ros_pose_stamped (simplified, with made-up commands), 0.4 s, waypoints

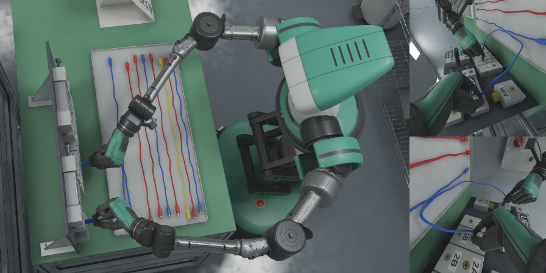R 757 75 107, 85 -1 -53, 1 100 0, 0, tips 16 36 124, 18 53 126, 6 45 63, -10 42 56, -22 42 51. L 766 264 184, 85 -1 -53, 1 100 0, 0, tips 17 -38 124, 16 -55 125, 6 -44 63, -10 -42 56, -22 -42 51. Base. Camera 720 570 1592, -19 -33 -93, -97 20 13
right_pose: {position: {x: 0.7574, y: 0.0747, z: 0.1066}, orientation: {x: 0.005, y: 0.874, z: -0.005, w: 0.486}}
right_gripper: {position: 0.0000}
right_thumb: {thumb_x: 0.0160, thumb_y: 0.0362, thumb_z: 0.1245}
right_index: {index_x: 0.0182, index_y: 0.0526, index_z: 0.1260}
right_middle: {middle_x: 0.0062, middle_y: 0.0448, middle_z: 0.0632}
right_ring: {ring_x: -0.0100, ring_y: 0.0418, ring_z: 0.0564}
right_little: {little_x: -0.0218, little_y: 0.0415, little_z: 0.0511}
left_pose: {position: {x: 0.7658, y: 0.2636, z: 0.1842}, orientation: {x: 0.006, y: 0.874, z: -0.004, w: 0.485}}
left_gripper: {position: 0.0000}
left_thumb: {thumb_x: 0.0169, thumb_y: -0.0384, thumb_z: 0.1242}
left_index: {index_x: 0.0162, index_y: -0.0551, index_z: 0.1252}
left_middle: {middle_x: 0.0063, middle_y: -0.0444, middle_z: 0.0634}
left_ring: {ring_x: -0.0101, ring_y: -0.0421, ring_z: 0.0563}
left_little: {little_x: -0.0218, little_y: -0.0416, little_z: 0.0511}
base: {forward: 0.0000, left: 0.0000, turn_left: 0.000}

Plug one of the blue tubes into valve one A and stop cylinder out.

right_pose: {position: {x: 0.7626, y: 0.0749, z: 0.1051}, orientation: {x: 0.005, y: 0.875, z: -0.005, w: 0.484}}
right_gripper: {position: 0.0006}
right_thumb: {thumb_x: 0.0168, thumb_y: 0.0510, thumb_z: 0.1195}
right_index: {index_x: 0.0193, index_y: 0.0381, index_z: 0.1201}
right_middle: {middle_x: 0.0063, middle_y: 0.0448, middle_z: 0.0632}
right_ring: {ring_x: -0.0104, ring_y: 0.0416, ring_z: 0.0568}
right_little: {little_x: -0.0215, little_y: 0.0419, little_z: 0.0506}
left_pose: {position: {x: 0.7682, y: 0.2639, z: 0.1827}, orientation: {x: 0.003, y: 0.874, z: -0.002, w: 0.487}}
left_thumb: {thumb_x: 0.0159, thumb_y: -0.0464, thumb_z: 0.1222}
left_index: {index_x: 0.0172, index_y: -0.0482, index_z: 0.1232}
left_middle: {middle_x: 0.0063, middle_y: -0.0439, middle_z: 0.0669}
left_ring: {ring_x: -0.0103, ring_y: -0.0423, ring_z: 0.0582}
left_little: {little_x: -0.0209, little_y: -0.0408, little_z: 0.0530}
base: {forward: 0.0002, left: 0.0001, turn_left: 0.000}
